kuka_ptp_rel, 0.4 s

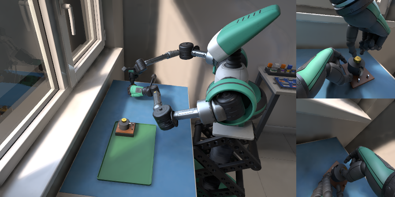R joints 90 35 -91 84 42 -90 103, 631 -218 70, 8 -4 -100, 63 -78 8, 8, tips 18 34 122, 14 69 127, 6 44 73, -10 40 64, -21 39 58. L joints 69 4 -90 74 -6 -54 133, 604 -182 25, 41 -60 -69, -91 -33 -25, 24, tips 17 -20 124, 15 -74 126, 6 -44 74, -10 -40 66, -21 -39 60. Torso joints 222. Base. Camera 194 963 835, 21 -79 -58, -96 -29 4

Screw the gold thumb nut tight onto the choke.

R: PTP_REL {A1 -0.01, A2 -0.02, A3 0.01, A4 -0.13, A5 0.01, A6 0.08, A7 -0.08}
R: GRIP(31.4)
R: SET_thumb({thumb_x -1.9, thumb_y -9.4, thumb_z 0.5})
R: SET_index({index_x 0.9, index_y -2.9, index_z -1.0})
R: SET_ring({ring_x 0.1, ring_y 0.2, ring_z 2.3})
R: SET_little({little_x -0.3, little_y 0.1, little_z 1.3})
L: PTP_REL {A1 -0.11, A2 -0.17, A3 -0.01, A4 -0.44, A5 -0.13, A6 0.25, A7 0.07}
L: GRIP(34.8)
